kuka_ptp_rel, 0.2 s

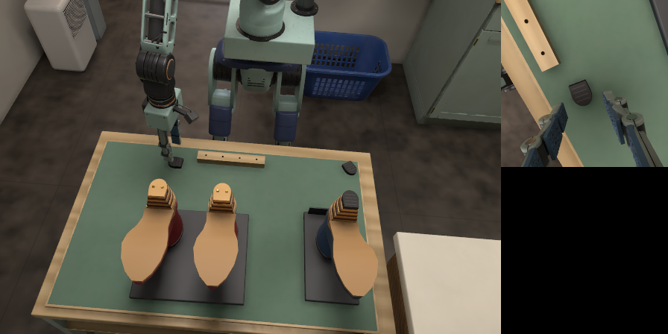R joints 47 36 21 115 -23 33 -91, 412 -215 100, 0 0 -100, 99 -16 0, 51. Torso joints 412. Base. Camera 1050 5 932, -58 0 -82, -7 100 5

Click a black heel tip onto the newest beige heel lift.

PTP_REL {A1 0.03, A2 2.33, A3 -0.60, A4 0.60, A5 -2.40, A6 -2.61, A7 -2.46}
